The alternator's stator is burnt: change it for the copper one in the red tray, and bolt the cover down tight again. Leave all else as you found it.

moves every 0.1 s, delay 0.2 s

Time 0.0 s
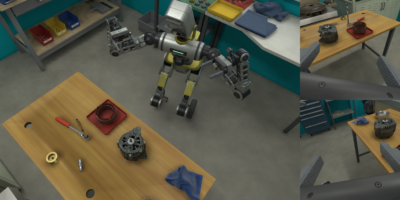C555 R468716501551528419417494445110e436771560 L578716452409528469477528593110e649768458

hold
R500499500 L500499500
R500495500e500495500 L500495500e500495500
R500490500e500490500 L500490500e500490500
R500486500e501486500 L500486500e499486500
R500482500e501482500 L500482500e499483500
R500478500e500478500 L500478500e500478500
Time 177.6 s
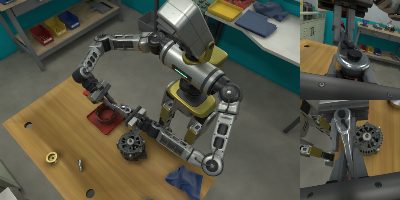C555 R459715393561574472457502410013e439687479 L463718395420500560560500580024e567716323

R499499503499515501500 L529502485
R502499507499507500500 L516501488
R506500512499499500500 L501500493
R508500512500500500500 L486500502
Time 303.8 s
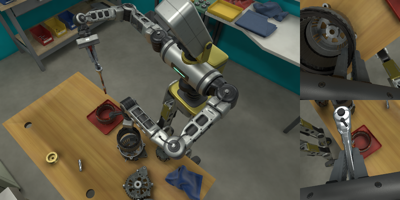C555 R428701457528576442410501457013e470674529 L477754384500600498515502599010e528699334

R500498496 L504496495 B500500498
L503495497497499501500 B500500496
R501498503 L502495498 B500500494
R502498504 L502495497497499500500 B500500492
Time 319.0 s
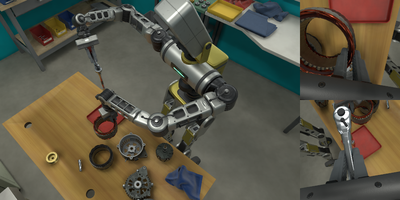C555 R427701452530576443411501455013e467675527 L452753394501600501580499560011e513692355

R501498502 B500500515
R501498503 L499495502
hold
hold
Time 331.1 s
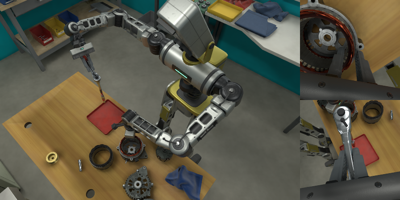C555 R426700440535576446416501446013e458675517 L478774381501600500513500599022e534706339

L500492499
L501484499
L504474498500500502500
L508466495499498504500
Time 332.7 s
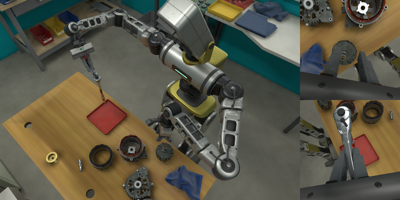C555 R426700440535576446416501446013e458675517 L513736363474596492496507600032e570689312

L506496495
hold
L500500500500499500500
hold
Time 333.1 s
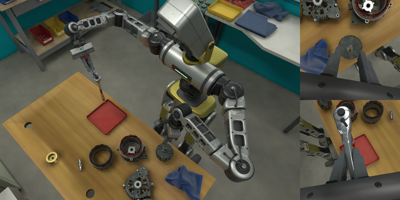C555 R426700440535576446416501446013e458675517 L519733360472595491495508600032e581687310

hold
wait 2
L503506501501500497500
L505513501502500493500
L504521500503500490500
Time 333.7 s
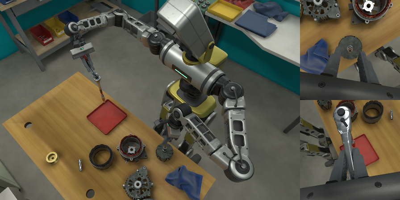C555 R426700440535576446416501446013e458675517 L519733360472595491494508600032e581687310

L503527500504500489500
L504533501505501487500
L505536501505501486500
L504535501504500490500
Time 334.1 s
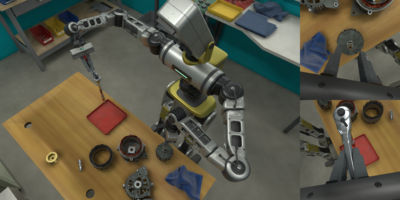C555 R426700440535576446416501446013e458675517 L521741360485599495495504600032e579691310

L502532500502500495500
L501524500500500498500
L500516500
L500508500
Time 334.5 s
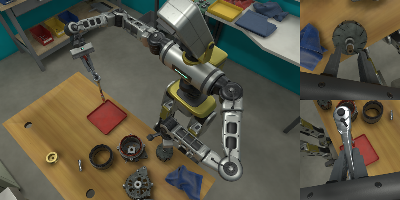C555 R426700440535576446416501446013e458675517 L522755360499600501496499600032e577698312

hold
hold
L500500500
L500500500500500500468
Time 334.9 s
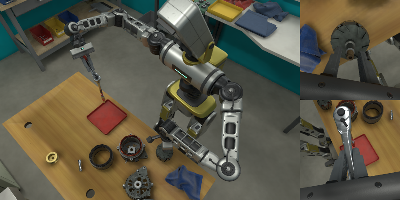C555 R426700440535576446416501446013e458675517 L522761360501600500496500600032e576700313

hold
hold
hold
hold
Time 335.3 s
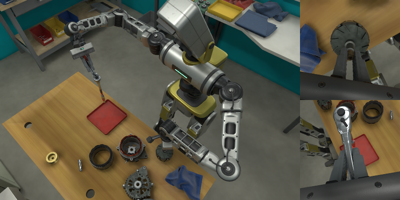C555 R426700440535576446416501446013e458675517 L522761360501600500496500600012e576700313

hold
L500493500
L500485500
L500473500
L498462500
L496447500
L492443501e489474495
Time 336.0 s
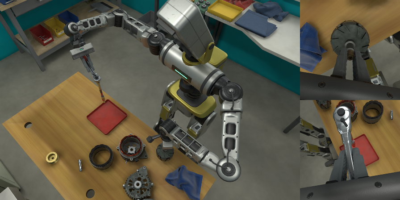C555 R426701439535576446416501446013e458675517 L523759360502600501496499600012e576698313

L485452503e482476498
L479465504e478482501
L473474504e474489505
L469479505e473491506
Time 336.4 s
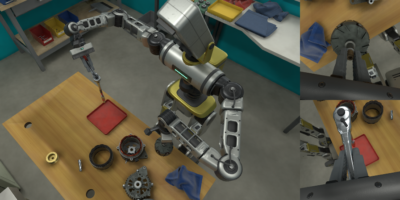C555 R426700439535576446416501446013e458675517 L520740360501600501496499600012e571689311

L462484506e468492510
L455487507e464493514
L451491508e462494518
L451493508e464496520
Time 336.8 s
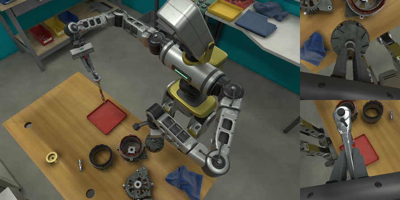C555 R426700439535577446416501446013e458675517 L506732362501600501496499600012e559686315

L454494508e467495521
L459494507e472494520
L471496505e481496515
L483498503e490499509
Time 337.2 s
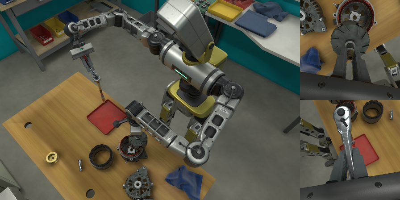C555 R426701439535576446416501446013e458675517 L487732365501600501496499600012e543685324

L494497501e494498505
Le498496501
hold
hold
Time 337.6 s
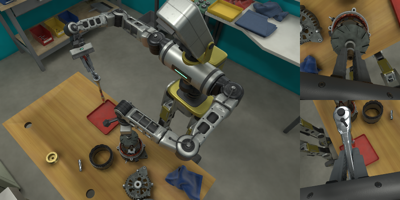C555 R426701439535576446416501446013e458675517 L475734367501600501496499600012e536686329

hold
hold
L501491501
hold
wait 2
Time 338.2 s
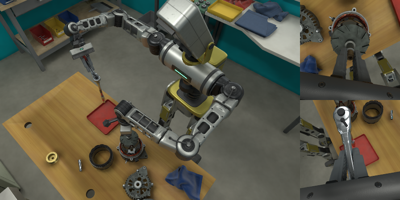C555 R426701439535576446416501446013e458675517 L476734367501600501496500600012e536685329

L502501501501500501500
L502510501502500501500
L502515500503500500500
L501512500504500500500
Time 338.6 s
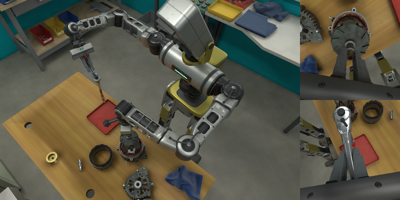C555 R426701439535576446416501446013e458675517 L476735367500600501496499600012e537686328

L501506499504500500500
L501501498504500500500
L501497498
L501497499502500501500
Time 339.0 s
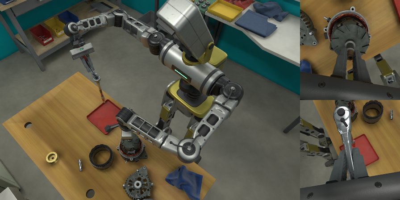C555 R426701439535576446416501446013e458675517 L476743367501600506496494600012e539691328

L501496499
L501496498
L500496498
L501498499
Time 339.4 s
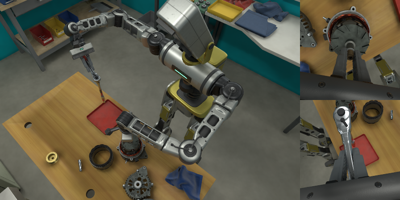C555 R426701439535576446416501446013e458675517 L476745366500600509496491600012e540693327

L501498500
L501498500
hold
hold
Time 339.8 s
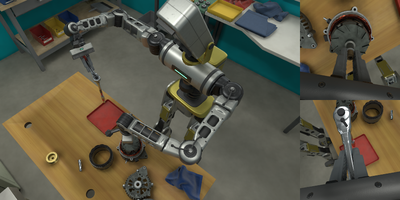C555 R426701439535576446416501446013e458675517 L476748365500600509496491600012e541694327

hold
L501495500
L501498500
L501498500
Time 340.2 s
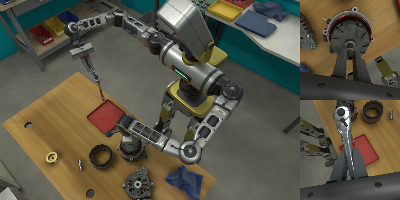C555 R426701439535576446416501446013e458675517 L476749365500600509496491600012e541694327

L500497500
L500495500498500500500
L501494501496500500500
L501493502496500500500
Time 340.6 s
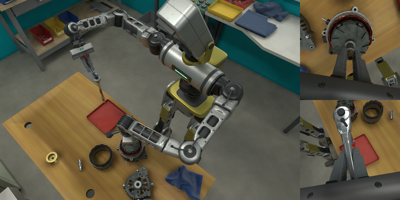C555 R426701439535576446416501446013e458675517 L476751365500600509496491600012e541695327

L501494502496500500500
L501495503496500500500
L501496503496499500500
L501495502
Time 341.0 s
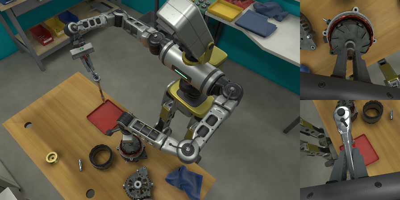C555 R426701439535576446416501446013e458675517 L476752366500600503496497600012e539695329

hold
hold
L500496503
L500499506
L499499505
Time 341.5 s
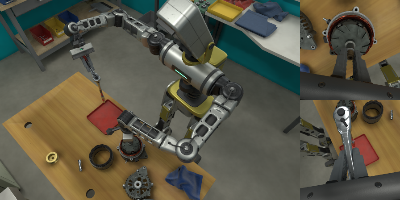C555 R426701439535576446416501446013e458675517 L476753367501600501495499600012e538695329

L499496501
L500494499
L502494498
L503494499
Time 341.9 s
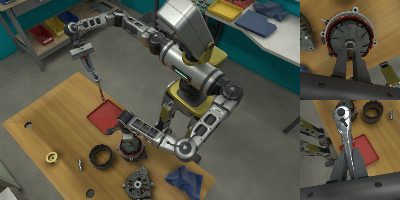C555 R426701439535576446416501446013e458675517 L476755367501600500495500600012e537696331

L504493502
L502493504
L500494504
L498494503
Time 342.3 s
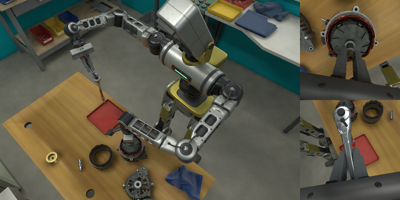C555 R426701439535576446416501446013e458675517 L476756367500600501495499600012e538696330

L498494501
L499496499
L500497498
L501495498
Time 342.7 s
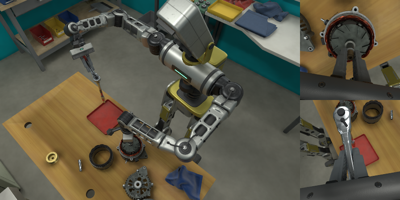C555 R426701439535576446416501446013e458675517 L476756367501600500495500600012e537696331

L501493499
hold
hold
L502494501
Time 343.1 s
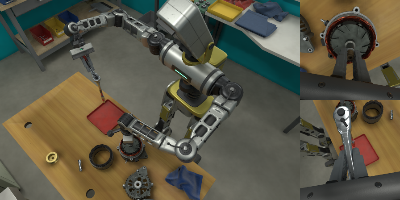C555 R426701439535576446416501446013e458675517 L476758367501600501495499600012e538697330

L503495502
L503496503
L501495504
L499495504
L498495502
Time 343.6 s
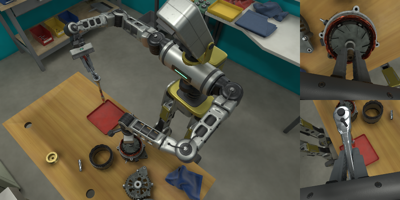C555 R426701439535576446416501446013e458675517 L476759367500600500495500600012e538698330

L499496500
L500497498
L502497498
L504498499
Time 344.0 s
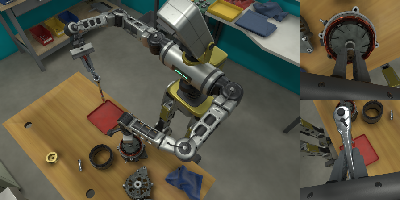C555 R426701439535576446416501446013e458675517 L476759367501600500495500600012e537697331

L503499501
L501500502
L499497502
L500496502
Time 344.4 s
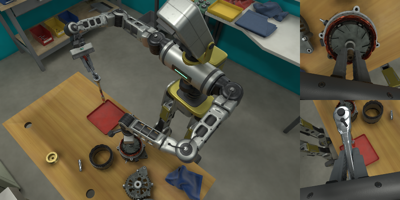C555 R426701439535576446416501446013e458675517 L476760367500600501495499600012e539698330

hold
hold
L500501501500501500520
L500500501
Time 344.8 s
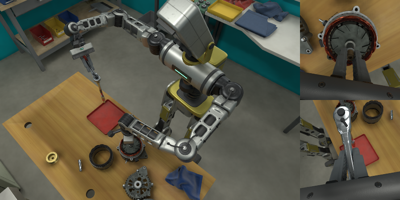C555 R426701439535576446416501446013e458675517 L476760367501600500495500600012e538698331

hold
L502499499
L501493499
L501485498500499501500
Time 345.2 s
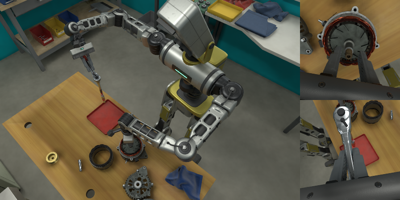C555 R426701440535576446416501446013e458675517 L476760368501600500496500600032e537698331

L502477492499499502500
L503473483498500504500
L504477470496500507500
L506486458495499508500
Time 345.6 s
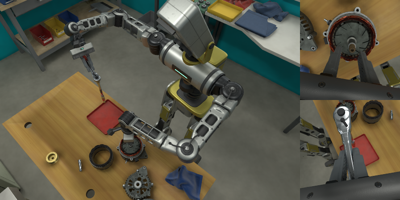C555 R426701440535576446416501446013e458675517 L476753365498600499495501600032e539695329

L507493452495499508500
L507497451495499507500
L508498452496499507500
L508499452496499507500
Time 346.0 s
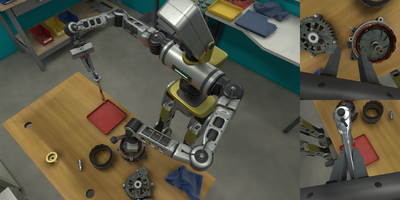C555 R426701440535576446416501446013e458675517 L479747347487599492494507600032e549691320

L508500455496499506500
L507501460497499505500
L505500470498500504500
L503500480498500502500
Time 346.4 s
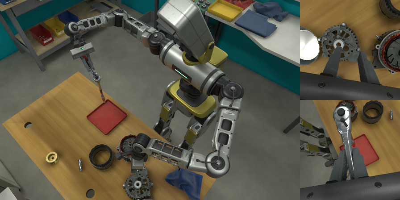C555 R426700440535576446416501446013e458675517 L482747329478597486492512599032e562690314

L501500490499500501500
hold
hold
hold
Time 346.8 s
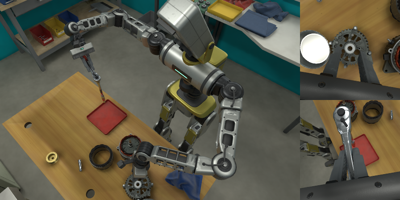C555 R426700440535576446416501446013e458675517 L483747319475595484491514599032e568690312

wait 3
L500500500
hold
hold
L507507500501500498500
L515516500503500495500e505501499
L524527500505500492500
L531533499507501490500
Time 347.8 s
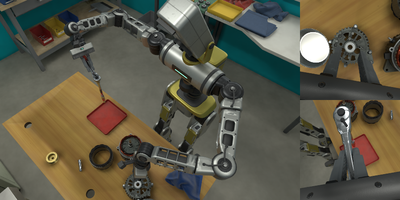C555 R426700440535576446416501446013e458675517 L485749320477596485491513599032e568690312

L537539500508501488500
L537540500507500488500
L530541500506500491500
L520539500505500494500
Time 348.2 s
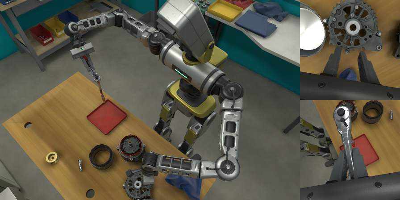C555 R426700440535576446416501446013e458675517 L499764320492600495494504600032e573694312

L510534500502500496500
L503529501
L500524500
L500520500
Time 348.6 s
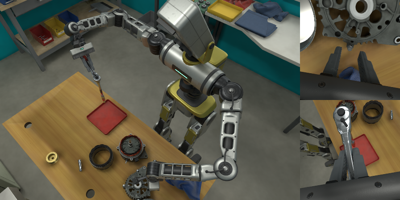C555 R426700440535576446416501446013e458675517 L506780320501600501494499600032e574700314

L500518500
L500515500
L500509500
hold
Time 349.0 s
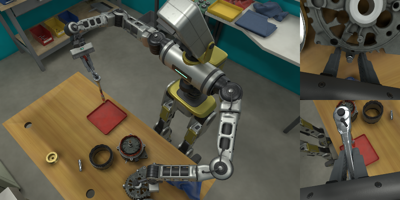C555 R426700440535576446416501446013e458675517 L506789319501600501494499600032e572705316

L500500500
hold
L500500500500500500467
hold
hold
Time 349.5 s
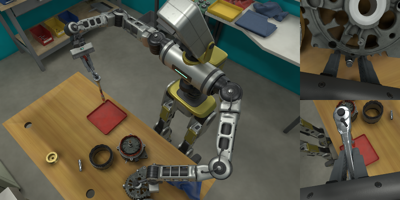C555 R426700440535576446416501446013e458675517 L506791320501600501494499600032e572706316

hold
hold
hold
hold
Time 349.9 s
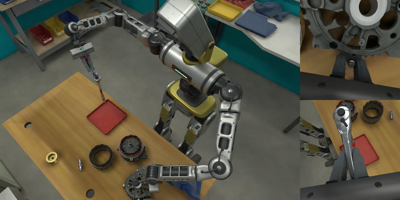C555 R426700440535576446416501446013e458675517 L506791319501600500494500600014e572706316

hold
hold
hold
hold
